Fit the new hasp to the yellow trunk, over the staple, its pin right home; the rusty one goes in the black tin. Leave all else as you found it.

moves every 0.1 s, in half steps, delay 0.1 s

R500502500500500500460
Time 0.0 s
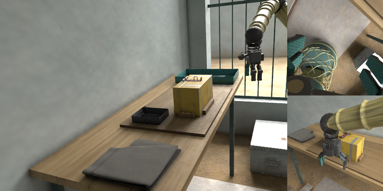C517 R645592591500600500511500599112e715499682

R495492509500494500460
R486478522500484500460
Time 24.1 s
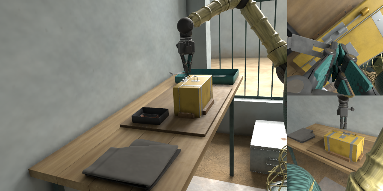C517 R560572599500600500600500509001e656487665

R557476484499556498500e567460468
R558482483500548500500e563464469
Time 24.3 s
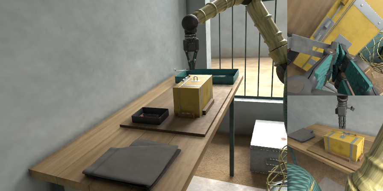C517 R566568598500600499599500487001e663482661

R555490485500540500500e558470472
R539514488500530500500e535480476
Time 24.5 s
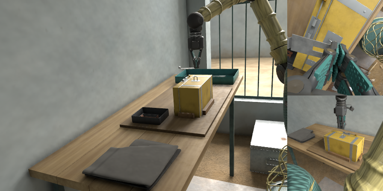C517 R572567596500600500595500470001e670478658

R519538493501522497500e511490481
R505550496499514498500e493498486
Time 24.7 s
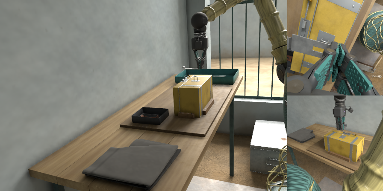C517 R576569595500600500592500460001e674476655

R499548498500506500500e488500493
R499528498e492500497
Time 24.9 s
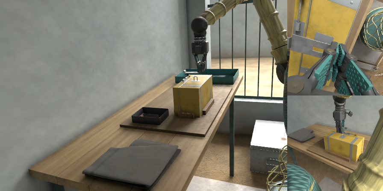C517 R576575595501600499590499456001e673475653

hold
hold
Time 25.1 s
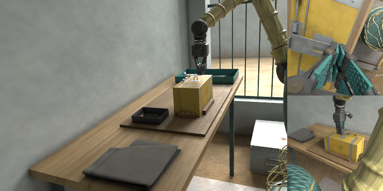C517 R576577595500600500590499455001e672475653

hold
R503512501
R504524503
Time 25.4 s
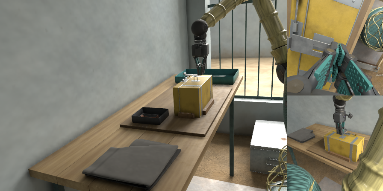C517 R576577595500600500590500456001e672475653

R501526502
R500522500
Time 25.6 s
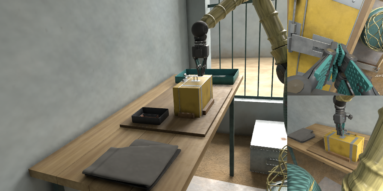C517 R576579595500600500590500456001e671476653

R502520499e495504503
R502518499e495504504
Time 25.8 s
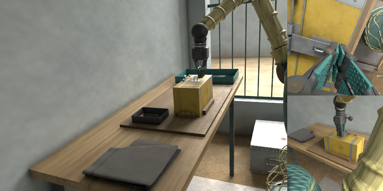C517 R576582596500600500590499456001e670476653

R498514501
R496510500
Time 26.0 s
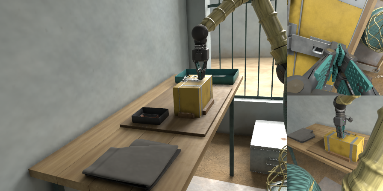C517 R576584596500600500590500456001e669476653

hold
hold
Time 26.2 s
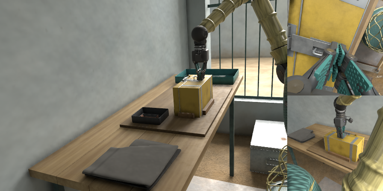C517 R576585596500600500590500456001e669477653

hold
R500502500500500500510
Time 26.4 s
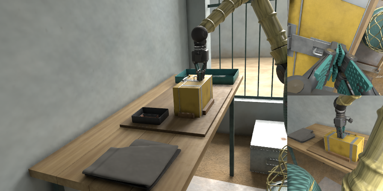C517 R576585596500600500590500456001e668477653

R500502500500500500505
hold
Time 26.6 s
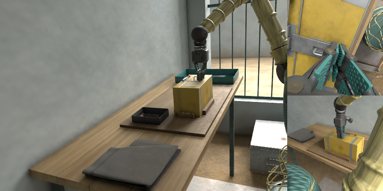C517 R576585596500600500590499456006e668477653

hold
R501494497
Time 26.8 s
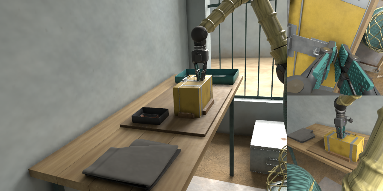C517 R576585596500600499590499456011e668477653

R501480497
R500468500
